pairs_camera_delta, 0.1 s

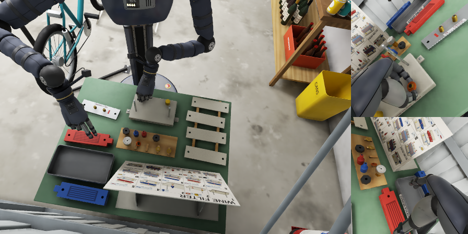R -352 24 849, -8 43 90, 53 78 -33, 96, tips 15 -12 123, 24 105 124, 6 106 125, -10 40 67, -22 39 60. L -160 -96 1051, -10 46 88, 30 -83 46, 9, tips 15 -30 124, 15 -64 125, 7 -45 65, -10 -42 57, -22 -41 52. Camera 1751, 8 -43 -90

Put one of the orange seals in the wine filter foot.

R: position x=+0 y=+0 z=+0 thumb thumb_x=+0 thumb_y=+0 thumb_z=+0 index index_x=+0 index_y=+0 index_z=+0 middle middle_x=+0 middle_y=+0 middle_z=+0 ring ring_x=+0 ring_y=+0 ring_z=-1 little little_x=+0 little_y=+0 little_z=+0 | L: grip=+1 thumb thumb_x=+0 thumb_y=+1 thumb_z=+0 index index_x=+0 index_y=-1 index_z=+0 middle middle_x=+0 middle_y=+0 middle_z=+0 ring ring_x=+0 ring_y=+0 ring_z=+0 little little_x=+0 little_y=+0 little_z=+0
